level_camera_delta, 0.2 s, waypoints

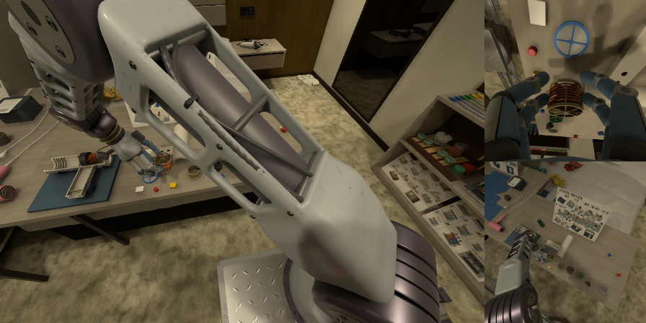R -300 489 383, 35 93 9, -37 5 93, 42, tips 19 -29 146, 18 29 146, -18 32 147, -18 -33 148. Base. Camera 559, 0 78 63, 100 0 0

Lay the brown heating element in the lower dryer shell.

R457451503479502516501t500500500i500500500m500487497r500513497 B500500500
